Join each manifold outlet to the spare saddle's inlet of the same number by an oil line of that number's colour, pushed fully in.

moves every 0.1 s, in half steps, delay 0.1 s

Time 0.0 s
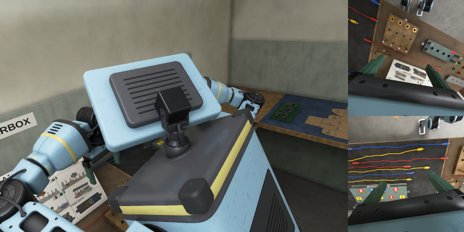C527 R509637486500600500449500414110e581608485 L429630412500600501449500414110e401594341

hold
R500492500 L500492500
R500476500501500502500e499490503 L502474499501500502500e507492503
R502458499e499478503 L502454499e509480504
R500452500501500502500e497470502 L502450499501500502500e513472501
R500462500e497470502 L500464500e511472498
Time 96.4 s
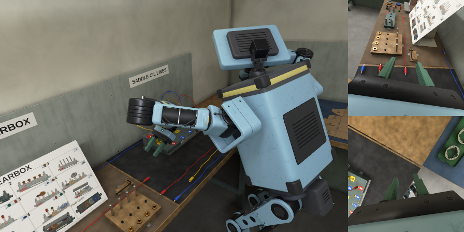C527 R616633593500598518600500497040e693586584 L461651472435557450439500579055e463584439

B499499478
hold
hold
hold
hold
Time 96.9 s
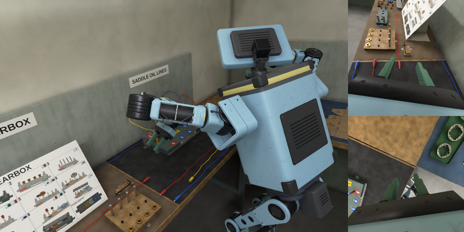C527 R621633592501598518600500493040e698586580 L461651477433557453442500582055e462584445

hold
R500502500 L491502501
R500504500 L476506503
R500506500 L456512505
R500510500 L438516506e493538467
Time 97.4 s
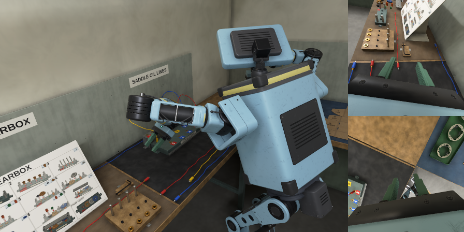C527 R621634592501598518600500493040e698586580 L456652478433557453442500582055e462586442

R500514500 L419522507e493554462
R498514501 L406524508
R500516500 L399526509
R500516500 L399524512
R500516500 L399524512
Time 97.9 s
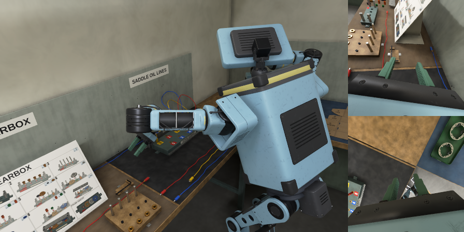C527 R621638592501598518600500493040e698587581 L432658480433557452442500581055e461594437

R500516500 L399524512
R500516500 L399526512
R500516500 L399526512
R500516500 L399526512
R500518500 L400526511
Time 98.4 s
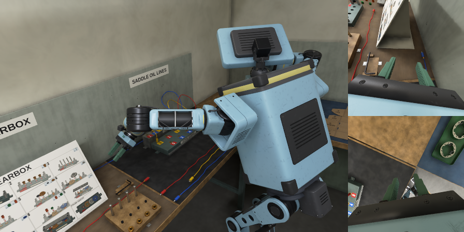C527 R621642592501598518600500493040e698589581 L405665483433557452442500581055e460596444

R500522500 L403530512
R500528500 L409536510e495578522
R498540501 L430548509
R500550500 L447558498
R500544500 L473548503
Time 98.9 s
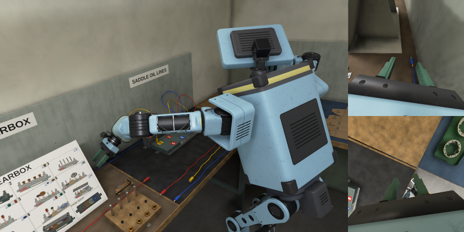C527 R621651592501598518600500493040e698593582 L384676484434557452442501581055e459610453

R501530502 L494530506
R500514500 L502516503
hold
hold
R500500500
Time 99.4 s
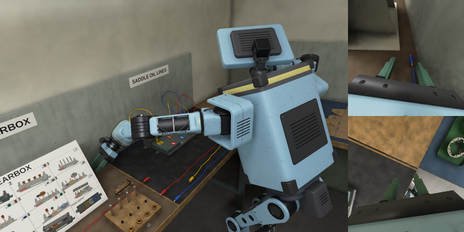C527 R621655592501598518600500493040e698594582 L384681485433557453442500582055e460612455

L497500499
L491502496
L481506493
L471508488500502500500
L468510487
L476518489
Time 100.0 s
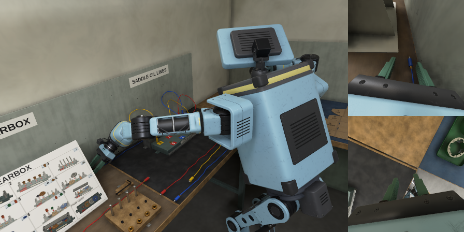C527 R621655592501598518600500493040e698594582 L379682483433557453443500582055e460614457

L488524496
L496524498
L500520500
hold
hold
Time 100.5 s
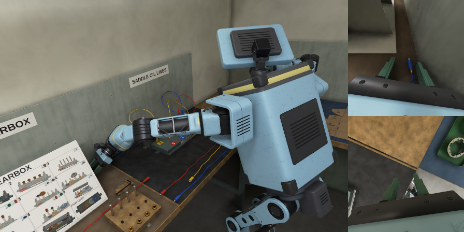C527 R621655592501598518600500493040e698594582 L376687482433557453443500582055e460618459

hold
L500500500500500500460
L500500500500500500460
L500500500500500500460
L500500500500500500461
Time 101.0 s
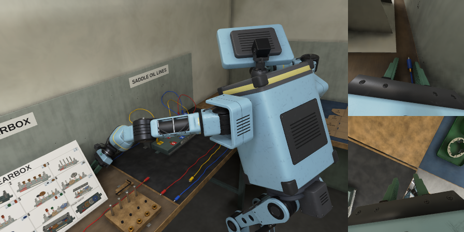C527 R621655592501598518600500493040e698594582 L377687482433557454443500582025e460618459

hold
L499502498
hold
hold
L502498499
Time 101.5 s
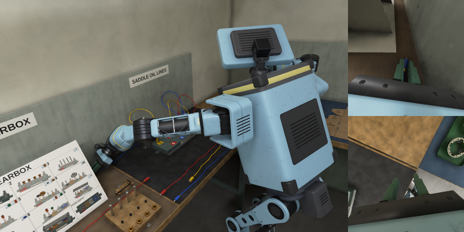C527 R621655592501598518600500493040e698594582 L376687482432557454443500582011e460618459

L503492501
L505478504
L510466508
L515458512e495468484
Re500496500 L519458514e496468486
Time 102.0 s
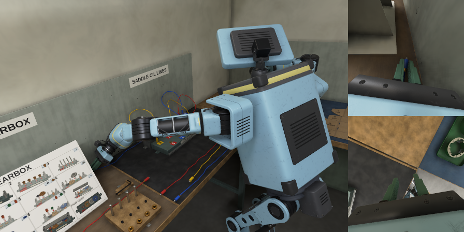C527 R621656592501598518600500493040e698594582 L379681483432557454443500582011e460613456

L517464513
L513474509
L508488505
hold
hold
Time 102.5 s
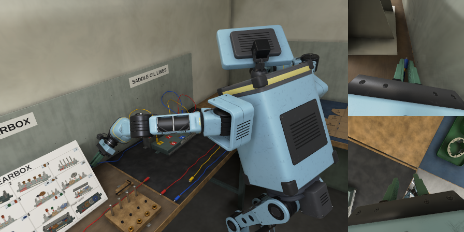C527 R621655592501598518600500493040e697594582 L382675485433557453443500582011e459610454

hold
L503490501500504500500
L508478502502508499500
L515456505501514497500
L519434507501520497500
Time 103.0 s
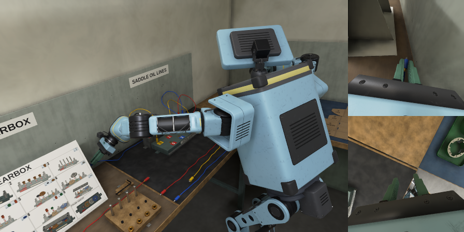C527 R621655592501598518600500493040e697594582 L383670486430558458448500585011e459607449

L524416511502526496500
L528404511502528496500e509468425
L530400510501530494500
L530400510501530494500
L529404505501530494500
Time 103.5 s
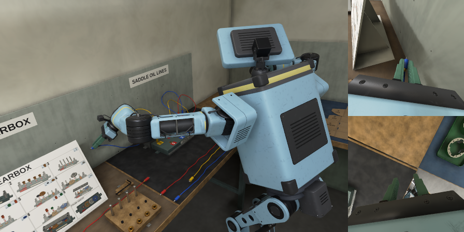C527 R621656592501598518600500493040e697593582 L391645488424562478472501596011e462600430

L530398502501528494500
L532400498500526493500
L533400496500526493500
L532400491500526493500
L533402489500524493500
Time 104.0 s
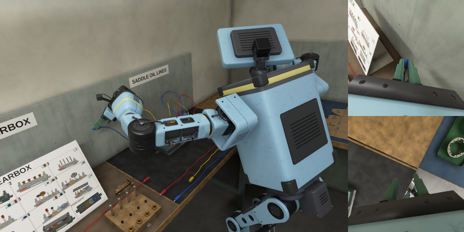C527 R621656592501598518600500493040e697593582 L400617487425566498497501600011e465600418

L534402483500522493500
L535402480500522493500
L533404477499520491500
L534404476497520492500e498488508
L539404480497522492500e495484515
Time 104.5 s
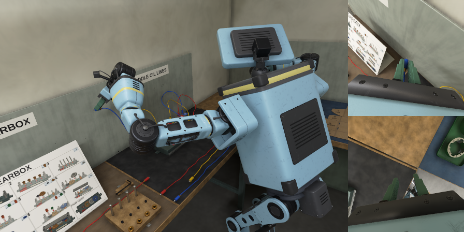C527 R621656592501598518600500493040e697593582 L409591482431571512518501598011e467598416

L546406483497522492500
L556410491498526494500
L567422500498528494500
L571436512500528496500
L573452522500528496500e506464506
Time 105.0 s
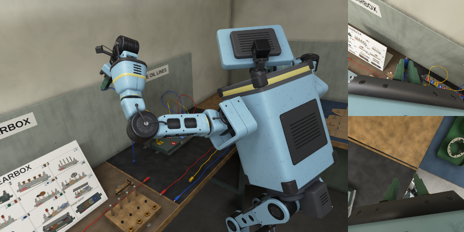C527 R621655592501598518600500493040e697593582 L425569480440575527541500591011e466590420

L579464531501528497500e509464499
L587470540502530499500e507470503
L594478547499532498500
L599482548499534498500
L596484546499532498500
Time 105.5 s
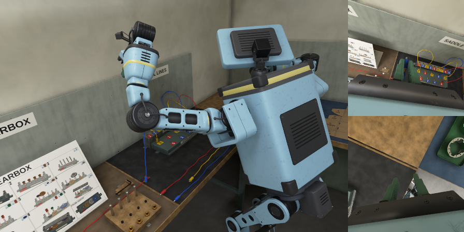C527 R621656592501598518600500493040e697593582 L449562491451576542565500576011e467582422

L582486540499526498500
L563490531500520500500
L542494521502514499500e497494518
L523496509502508499500e495500515
Le497500507
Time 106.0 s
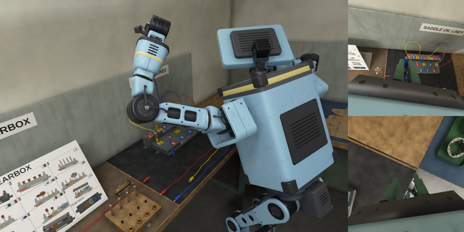C527 R621655592501598518600500493040e697593582 L464559498459576550577500564011e467579428

L501500502
hold
hold
R500500500
hold
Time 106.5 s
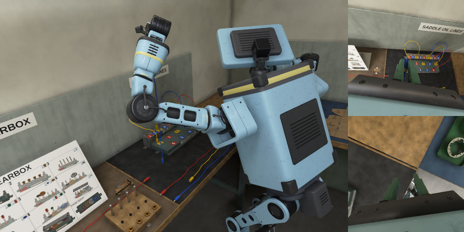C527 R621656592501598518600500493040e697593582 L465559498459576550577500563011e467579428

hold
hold
hold
hold
hold
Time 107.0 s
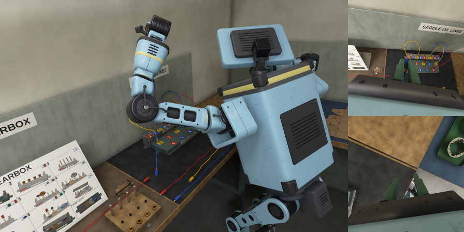C527 R621656592501598518600500493040e697593582 L465559498459576550577500564011e467579428

hold
B500501505
B499503517
L499500498 B498505534
B498508550
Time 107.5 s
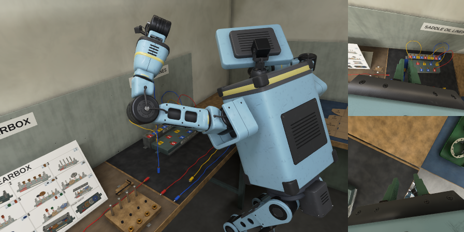C527 R614656592500598518600500498040e691593586 L463559491456576548574500567011e468579420

B497510561
B497511565
B497510563
B497508554
B498506541
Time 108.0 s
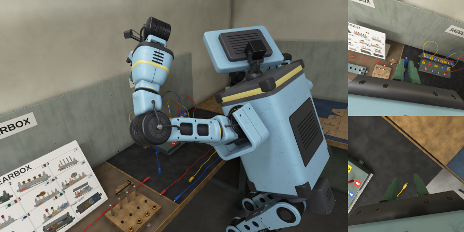C527 R585655587497598517598500519040e665593597 L458559456448576538559500581011e477579392

B499504524
hold
hold
hold
hold
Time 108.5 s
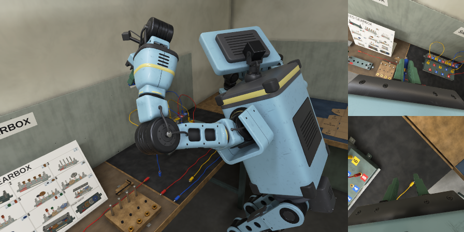C527 R578656585496598517597500525040e653593600 L458559447445576535554500584011e482579381

hold
hold
hold
hold
hold
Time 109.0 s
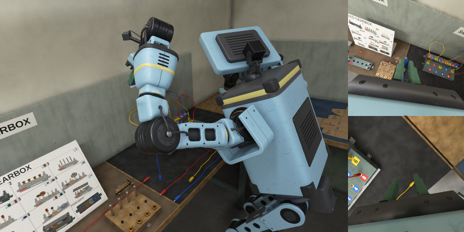C527 R578656585495598517597500525040e653593600 L458559447445576535554500584011e482579381

hold
hold
hold
hold
hold
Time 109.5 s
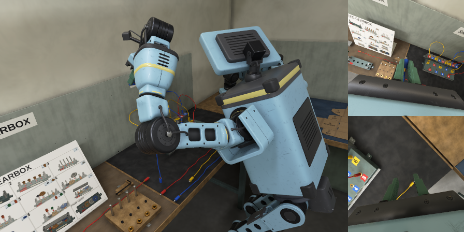C527 R578656585495598517597500525040e653593600 L458559447445576535554500584011e482579381

hold
hold
hold
hold
hold
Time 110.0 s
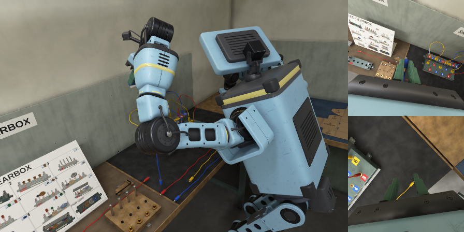C527 R578656585495598517597500525040e653593600 L458559447445576535554500584011e482579381

hold
hold
hold
hold
hold
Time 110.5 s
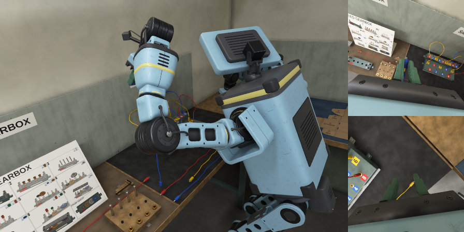C527 R578656585495598517597500525040e653593600 L458559447445576535554500584011e482579381

hold
hold
hold
hold
hold
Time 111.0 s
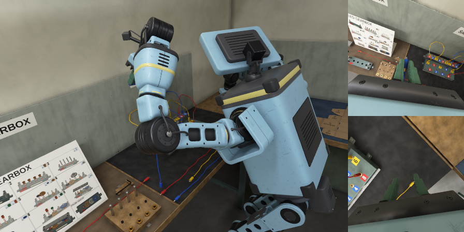C527 R578656585495598517597500525040e653593600 L458559447445576535554500584011e482579381

hold
hold
hold
hold
hold
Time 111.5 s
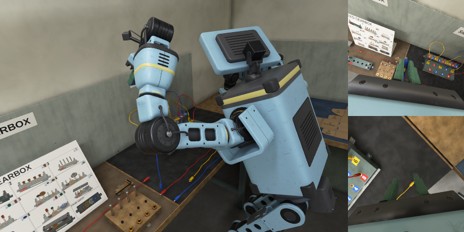C527 R578656585495598517597500525040e653593600 L458559447445576535554500584011e482579381

hold
hold
hold
hold
hold
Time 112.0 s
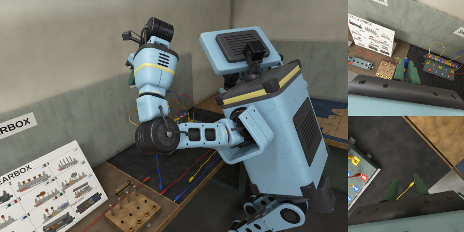C527 R578656585495598517597500525040e653593600 L458559447445576535554500584011e482579381

hold
hold
hold
hold
hold
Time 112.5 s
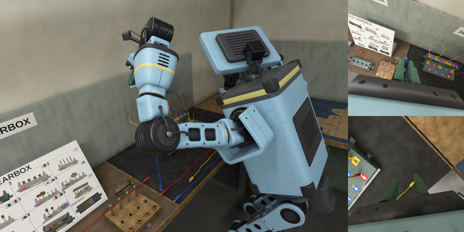C527 R578656585495598517597500525040e653593600 L458559447445576535554500584011e482579381

hold
hold
hold
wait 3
R500492500e501510502 L502492499
R500476500501500502500e504524502 L505476497501500502500e503480498
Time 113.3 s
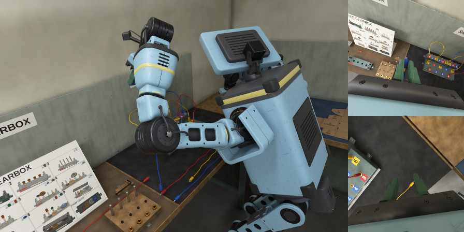C527 R577655585495598517597500525040e653594600 L458559447445576535554500584011e482578381

R501458502e506524501 L507456496e505464497
R501450502501500502500e503514498 L505448497501500502500e504454500
R501456502e500508496 L500456500e501458502
R500470500e497506492 L497470502e503466498
R500492500498500497500e494520494 L492492505499500498500e501482497
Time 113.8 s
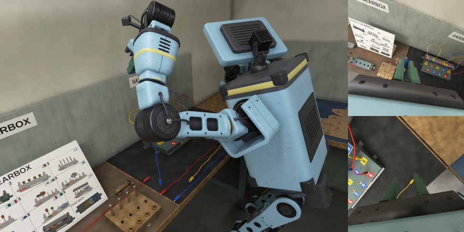C527 R578644585494598518597501525040e654597599 L459547446444575536554500584011e483570381

R502506499e495526496 L492506505
L495506503499500498500
hold
hold
L502498499
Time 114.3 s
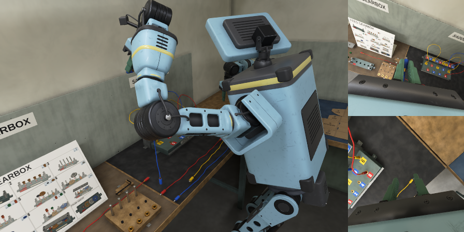C527 R578644585496598517597500525040e653601598 L458548447445576535554500584011e483567380

hold
hold
hold
hold
Le504498495
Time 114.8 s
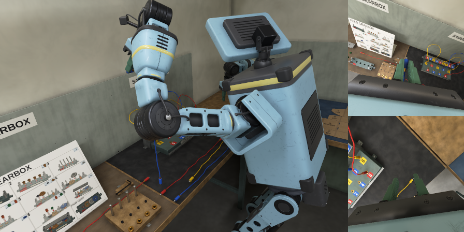C527 R578644585495598517597500525040e653601598 L458548447445576535554500584011e483567380

Le509492492
L501500502
L504500510500504500500
L506504520500508500500
L511510540500516500500
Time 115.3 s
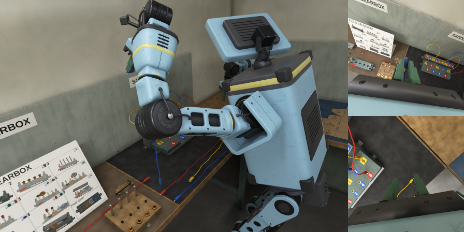C527 R578644585495598517597500525040e653601598 L458548448446576536555500583011e484566380

L515516561500524500500
L519520578500532500500
L522522588500538500500
L526522593500538500500e488492529
L527522594500538500500
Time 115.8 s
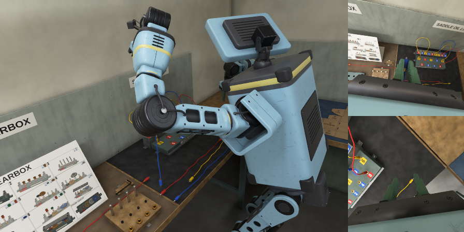C527 R578644585495598517597500525040e653601598 L464554470459576550577501563011e481565387

L535520596502538499500
L542520599502538499500
L549514599500536500500
L555510598500532500500e488480567
R500500500 L564506594500528500500e492478566
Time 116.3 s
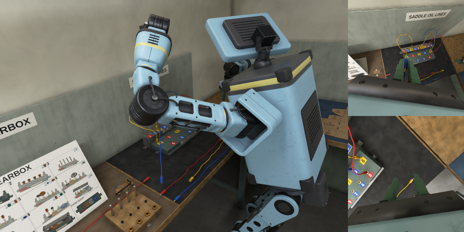C527 R578644585496598517597500525040e653601598 L476558496478577560594501534011e476562402

L568504589503526501500e496478571
L572504587502522499500e498480572
L574500586502520499500e504476573
L575500585500520500500
L576498582500520500500
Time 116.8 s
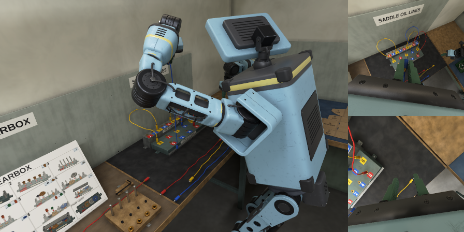C527 R578644585495598517597500525040e653601598 L495559520491577564599500514011e477556422

L574500583500522500500
L574500583501522502500e522482583
L574500583503520501500e527482580
L576498582502520499500e532486584
L575500585500520500500e536490583
